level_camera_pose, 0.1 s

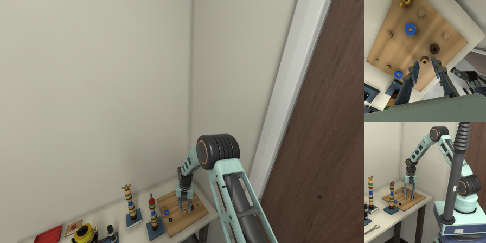R 15 756 484, 0 100 0, 99 0 -16, 41. Base. Camera 800, 0 38 93, 100 0 0
R504689371500600500599500484041 B500500500

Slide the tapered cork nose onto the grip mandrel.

R503693371500600500599500484041
